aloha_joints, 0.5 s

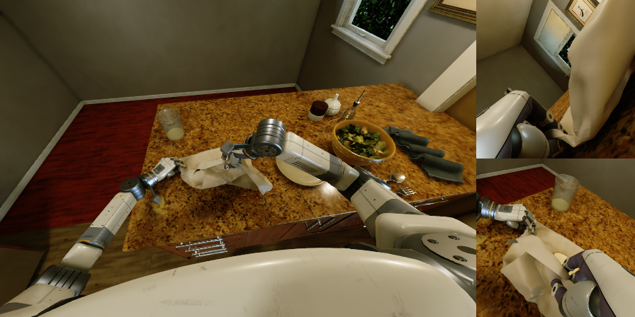R joints 41 33 -50 128 47 -87 56, 420 -29 1130, -24 25 -94, 92 35 -14, 0, tips 21 64 113, 20 72 124, 5 38 120, -13 52 122, -28 55 109. L joints 15 34 -28 74 -50 33 76, 595 189 951, 49 -46 -74, -46 58 -67, 0, tips 14 -41 124, 22 -50 125, 5 -50 127, -12 -48 122, -27 -49 110. Torso joints 893. Base. Head -9 53. Camera 123 -12 1596, 59 -10 -80, -16 -99 0
[0.258, 0.592, -0.489, 1.293, -0.867, 0.577, 1.322, 0.00, 0.014, -0.041, 0.124, 0.022, -0.050, 0.125, 0.005, -0.050, 0.127, -0.012, -0.048, 0.122, -0.027, -0.049, 0.110, 0.719, 0.573, -0.877, 2.230, 0.822, -1.526, 0.981, 0.00, 0.021, 0.064, 0.113, 0.020, 0.072, 0.124, 0.005, 0.038, 0.120, -0.013, 0.052, 0.122, -0.028, 0.055, 0.109, 0.893, 0.000, 0.000, 0.000, -0.159, 0.926]

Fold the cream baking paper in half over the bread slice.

[0.258, 0.593, -0.488, 1.295, -0.867, 0.575, 1.322, 0.00, 0.018, -0.063, 0.115, 0.020, -0.037, 0.120, 0.005, -0.041, 0.123, -0.012, -0.048, 0.122, -0.027, -0.049, 0.110, 0.377, 0.788, -0.900, 2.477, 0.457, -1.214, 1.012, 0.00, 0.020, 0.070, 0.109, 0.020, 0.063, 0.123, 0.005, 0.037, 0.119, -0.013, 0.053, 0.122, -0.028, 0.055, 0.109, 0.893, 0.000, 0.000, 0.000, -0.161, 0.926]
